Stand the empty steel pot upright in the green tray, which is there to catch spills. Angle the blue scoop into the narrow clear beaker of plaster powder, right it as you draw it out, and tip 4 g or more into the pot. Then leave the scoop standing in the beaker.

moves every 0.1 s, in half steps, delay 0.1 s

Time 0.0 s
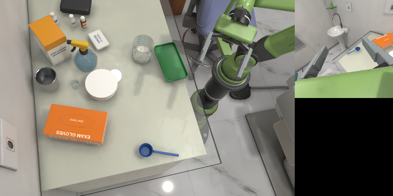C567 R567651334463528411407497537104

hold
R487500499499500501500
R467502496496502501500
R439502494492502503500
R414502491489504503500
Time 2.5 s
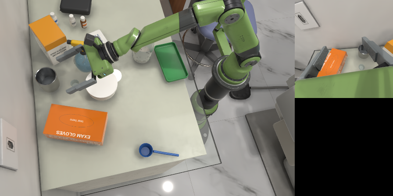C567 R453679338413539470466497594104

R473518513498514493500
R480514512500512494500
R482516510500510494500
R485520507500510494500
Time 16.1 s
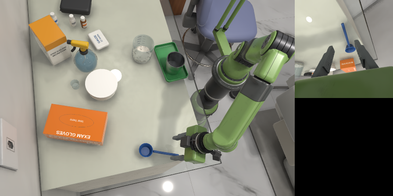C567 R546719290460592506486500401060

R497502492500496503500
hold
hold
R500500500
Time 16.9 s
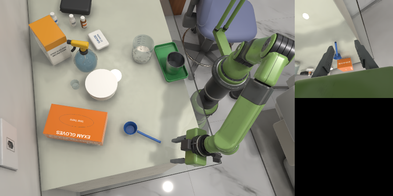C567 R546719288458591505488500401060

R500516500500500500460
R501534501500500500460
R501546501500500500460
R501550501
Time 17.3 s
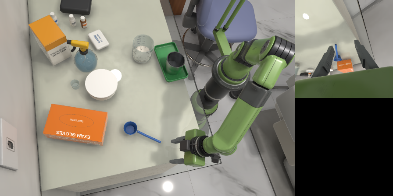C567 R546723288458591505489500401057

R500546500500500500466
R500538500
R500528500
R501522501
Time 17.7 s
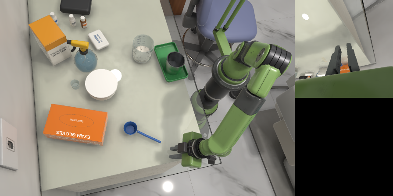C567 R546732288458591505488500401018

R500518500
R500514500
hold
R500502500
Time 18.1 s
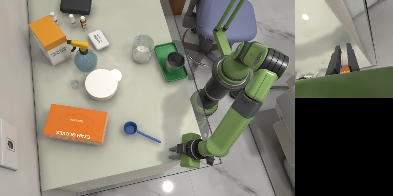C567 R546735289458591505488500401018

hold
R500500500500500500482
hold
R500502500
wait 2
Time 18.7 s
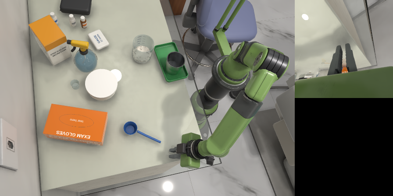C567 R546735288458591505488500401006

hold
hold
hold
R500478500500500500540
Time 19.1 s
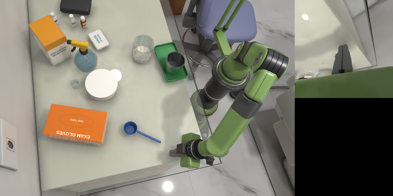C567 R546735289458591505488500401000

R496458504500502500540
R479442519500510500540
R458444537500522500540
R439452552500530500539
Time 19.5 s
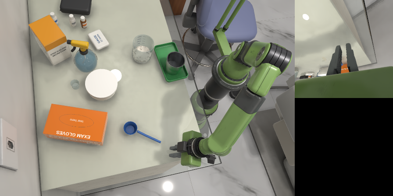C567 R544729290458591506486500401021

R433462558500532500500
R444474549500526500500
R462482533500518500500
R480492517501510501500
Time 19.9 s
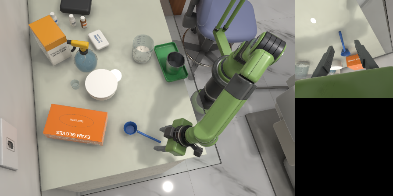C567 R533720300460591514467500406060

R492496509501506501500
R497500503
hold
hold
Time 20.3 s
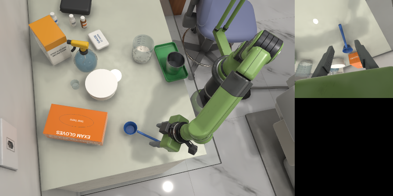C567 R530719303461591516462500408060

hold
R500516500500500500460
R500532500500500500460
R500548500500500500460
R500550497500500500461
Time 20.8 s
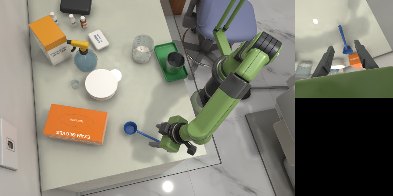C567 R530722303461591516462500408057

R500546497
R500538497
R500530500
R500520500
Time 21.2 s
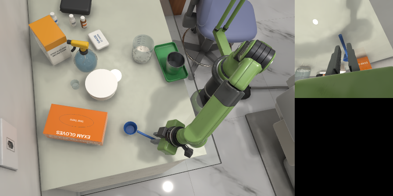C567 R530731302461591516462500408018

R500516500
R500514500
hold
hold
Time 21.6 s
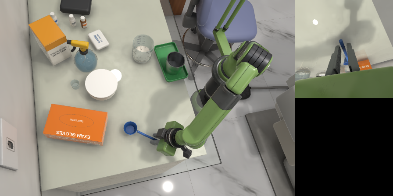C567 R530735302461591516462500408018

R500504500500500500491
R500504500500500500491
R500504500500500500491
R500504500500500500484
hold
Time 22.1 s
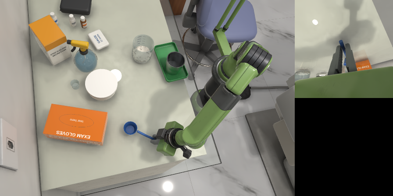C567 R530735302461590516462500408009

hold
hold
hold
hold
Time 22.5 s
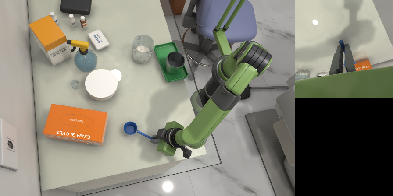C567 R530736302461590516462500408008

hold
R500482500
R500462503499502499500
R499440510497504494500
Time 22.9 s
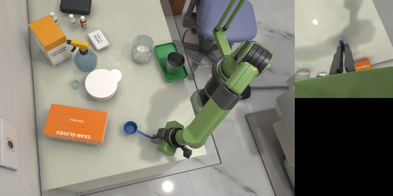C567 R530733302461590516462500408007

R499432524496506490500
R499426547491512483500
R500424564490518476500
R500426575487520471500
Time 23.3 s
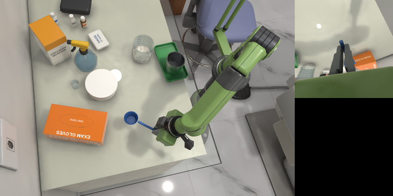C567 R530720309470594514456499410007

R501430576484520471500
R500436578483522472500
R498440576483522472500
R497444575483522472500
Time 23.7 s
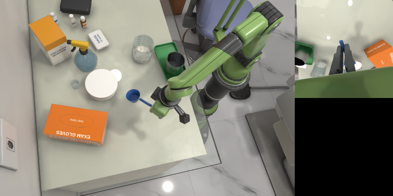C567 R530706324490599505443499418007

R498448576481520473500
R498452574480520475500
R498454574478520476500
R497458572478522476500
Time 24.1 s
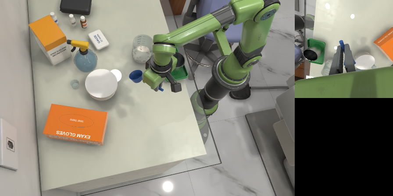C567 R530695339508599491432499427007

R496462574477522475500
R494466572476522476500
R493470574474520478500
R493474574474520481500
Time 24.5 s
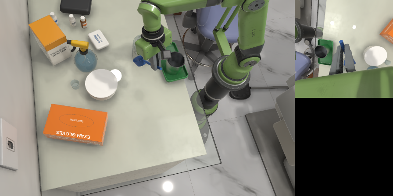C567 R529688353521594472421499438007

R493478571474520481500
R493482571473522482500
R490486571473522482500
R490490568474520483500
